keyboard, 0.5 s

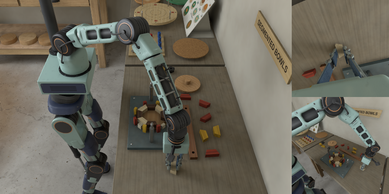R 111 1010 644, 1 100 -1, -100 1 3, 23. Base. Camera 1042, 0 69 72, 100 0 0

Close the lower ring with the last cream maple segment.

> a4 r51 w18 e5 x11
